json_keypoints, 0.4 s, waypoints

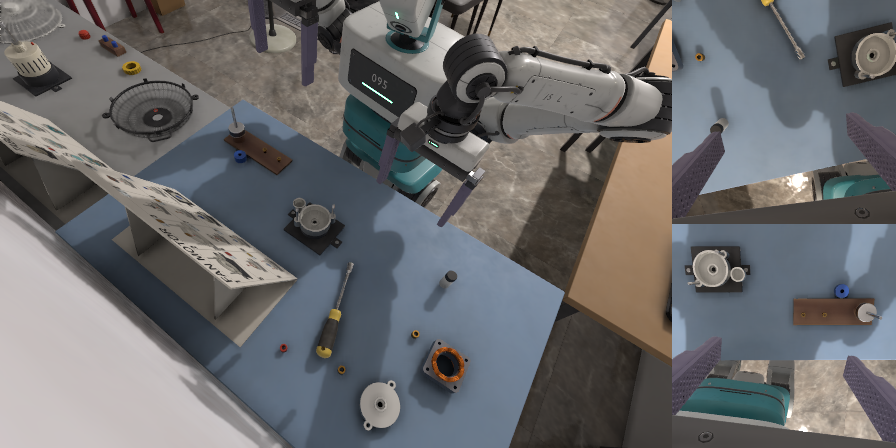R 360 -95 1299, 0 0 -100, 0 -100 0, 128. L 367 268 1216, 2 0 -100, 6 -100 0, 128. Base. Camera 757 398 1715, -41 -32 -85, -70 71 8
{"right": {"points": [360.0, -94.8, 1419.4, 360.0, -20.8, 1299.4, 360.0, -168.8, 1299.3]}, "left": {"points": [363.9, 268.5, 1336.1, 371.5, 194.4, 1216.4, 362.2, 342.1, 1215.9]}, "base": [0.0, 0.0, 0.000]}

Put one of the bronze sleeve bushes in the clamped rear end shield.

{"right": {"points": [360.1, -95.0, 1419.2, 360.1, -20.9, 1299.3, 360.1, -168.9, 1299.2]}, "left": {"points": [330.2, 430.8, 1324.0, 382.3, 359.2, 1214.3, 311.8, 488.1, 1196.5]}, "base": [-0.1, 0.0, 0.000]}
